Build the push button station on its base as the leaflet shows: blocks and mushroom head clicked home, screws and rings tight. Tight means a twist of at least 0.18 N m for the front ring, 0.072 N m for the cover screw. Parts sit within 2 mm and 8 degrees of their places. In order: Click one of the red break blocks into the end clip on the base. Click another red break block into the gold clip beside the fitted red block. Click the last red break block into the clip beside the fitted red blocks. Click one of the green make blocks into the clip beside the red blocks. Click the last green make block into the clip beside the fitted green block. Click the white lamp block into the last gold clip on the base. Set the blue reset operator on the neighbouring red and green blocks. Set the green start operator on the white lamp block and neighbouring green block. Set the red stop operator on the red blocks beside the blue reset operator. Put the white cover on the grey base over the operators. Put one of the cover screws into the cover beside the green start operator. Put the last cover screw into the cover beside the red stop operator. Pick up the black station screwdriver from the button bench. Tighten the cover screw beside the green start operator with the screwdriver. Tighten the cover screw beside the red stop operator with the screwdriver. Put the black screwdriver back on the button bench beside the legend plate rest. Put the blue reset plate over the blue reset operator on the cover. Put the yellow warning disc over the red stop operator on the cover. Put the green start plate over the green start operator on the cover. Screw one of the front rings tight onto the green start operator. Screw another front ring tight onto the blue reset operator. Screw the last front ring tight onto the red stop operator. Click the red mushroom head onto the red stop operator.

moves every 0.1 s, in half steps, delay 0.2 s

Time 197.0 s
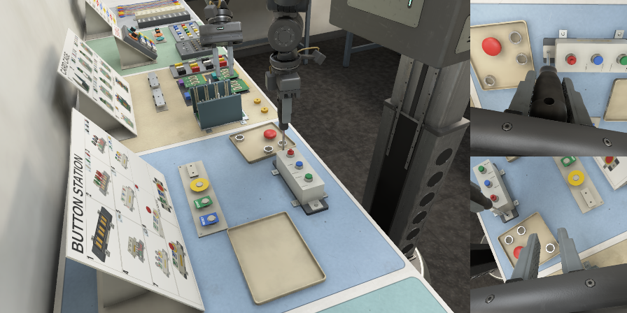C539 R486599455503583444400500493024e482531554 L523618428500600500506500400033e524509381

hold
L500500500500496500500
L500496500500484500500
L500494500500446500500
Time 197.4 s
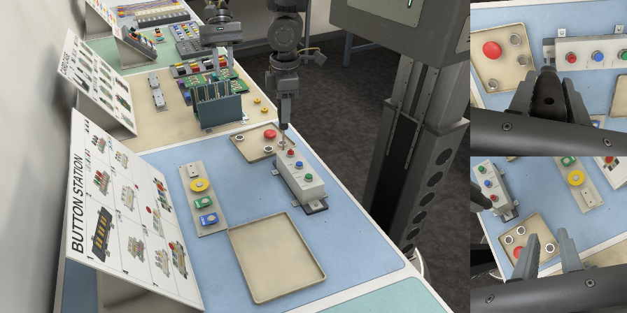C539 R486599455503583444400500493024e482531554 L523618428500600500503500400033e524509381

L500496500500406500500
L500498502500386500500
L500500500500380502500
L500500500500380502500e497516490
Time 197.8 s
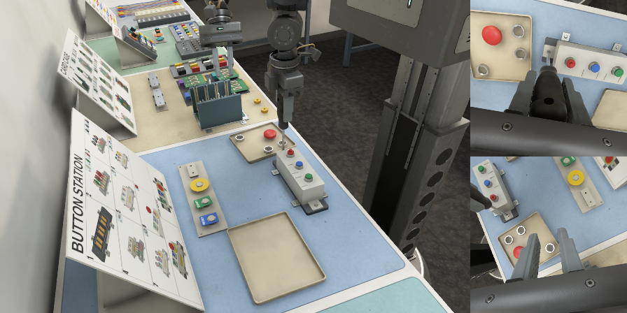C539 R486599455503583444400500493024e482531554 L523617428500600500537499407033e524510380

L500500502500380500500
L498498502500380500500
L498500500500380500500
L500500500500380500500
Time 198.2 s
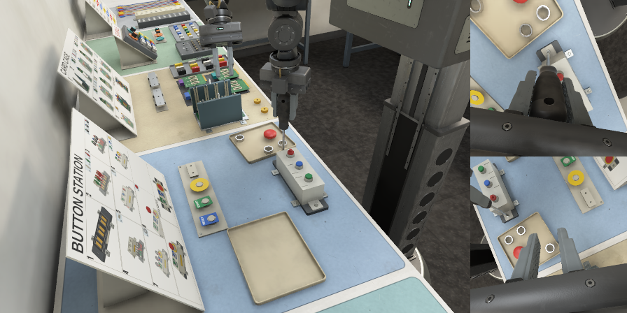C539 R486599455503583445400500493024e482531554 L523617429500600500594500467033e523514378

L500500500500380500500e497518490
L500500500500380502500
L498500498500380502500
L500500498500380500500
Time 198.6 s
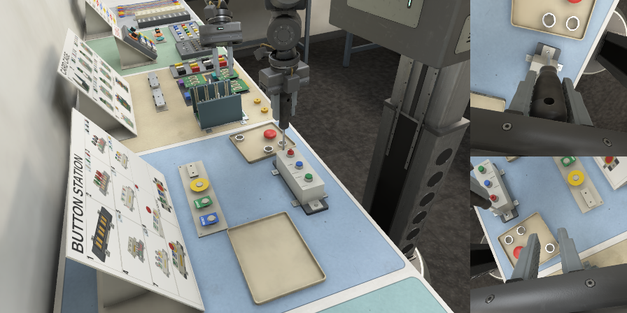C539 R486599455503583444400500493024e482531554 L522617429500600500587500548033e522519375

L500498498500380500500e500514494
L500500498500378500500
L500500500500378500500e500496500
L500500498500380500500e500490500
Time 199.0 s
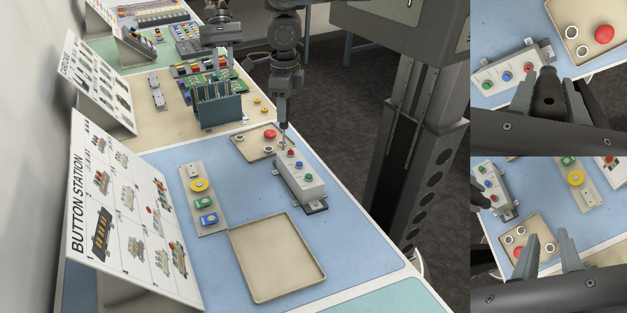C539 R486599455503583444400500493024e482531554 L522617428500600500522500598033e522523374

L500498498500380500500
L502500498500380500500e500510494
L502500498500380500500e500494500
L502498498500380500500e500492500
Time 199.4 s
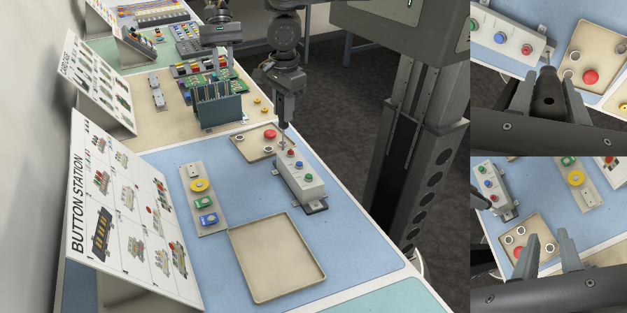C539 R486598455503583444400500493024e482531554 L522617428500600500441500581033e522523373

L502498500500386500500
L502506500500428500500
L500508500500480500500
L500506500500542500500
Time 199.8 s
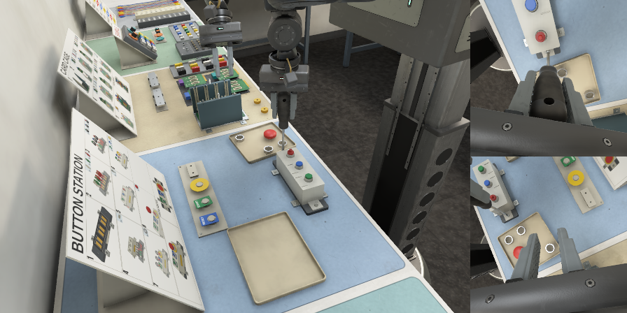C539 R486599455503583445400500493024e482531554 L522617428500600500400500510033e522523373

L498504500500590500500e501484508
L498504500500616500500
L498504502500624500500
L500504502500624502500
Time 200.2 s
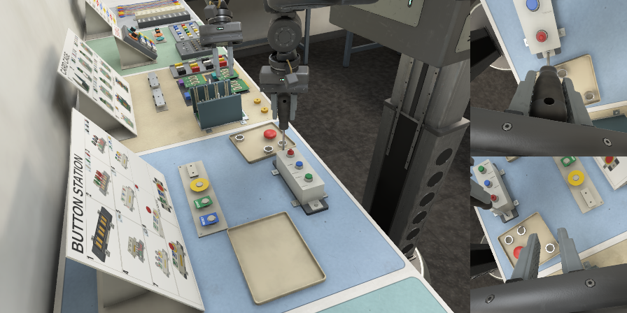C539 R486599455503583445400500493024e482531554 L522618428500600500404500527033e522523373

L500504502500624502500
L500504500500624500500
L500504502500624500500
L500504502500624500500
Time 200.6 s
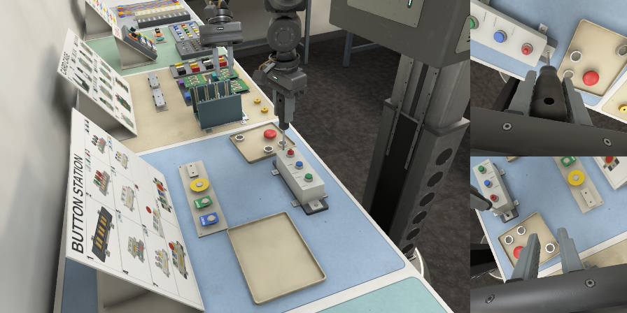C539 R486599455503583444400500493024e482531554 L522618428500600500458500591033e522519375

L500504502500622500500
L500504500502624500500
L502504500502624500500
L502504500502624502500
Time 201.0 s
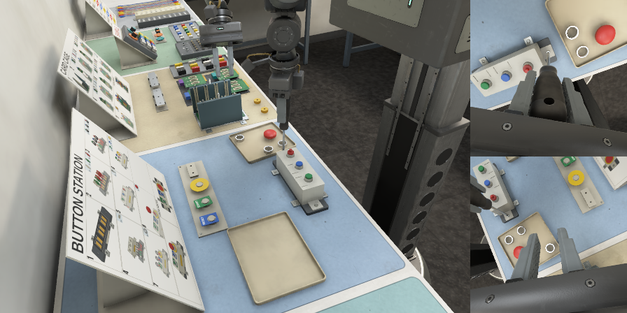C539 R486599455503583444400500493024e482531554 L522618429500600499541501591033e523516377

L502504500500624502500e503480516
L502504500500624500500
L500504500500624500500e503488508
L500504500500624500500e500502502
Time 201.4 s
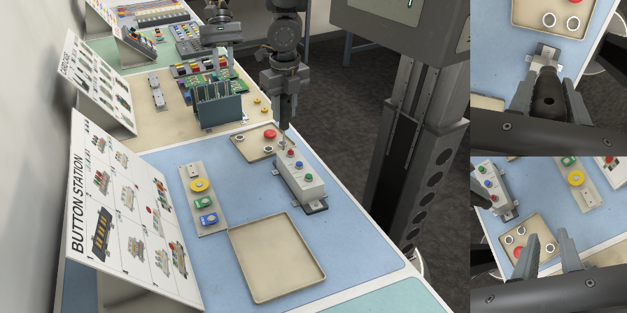C539 R486599455503583445400500493024e482531554 L523618429500600500596500529033e523512379

L500504500500624500500
L502504498500624500500
L502504498502624500500e500496500
L500504498500624500500
